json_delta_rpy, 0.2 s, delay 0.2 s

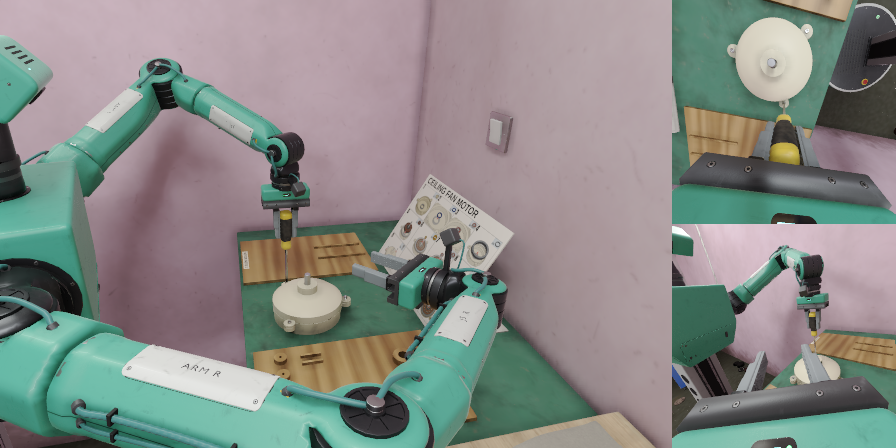R 591 -163 262, -42 91 -3, 91 42 0, 50. L 561 171 190, -1 1 -100, -98 22 1, 29. Base. Camera 207 -744 651, 43 80 -41, 88 -47 2

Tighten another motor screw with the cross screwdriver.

{"left": {"position": {"x": 1.1, "y": 0.7, "z": -0.6}, "rotation": {"roll": -0.5, "pitch": 0.4, "yaw": -23.1}, "grip": 0.17}}
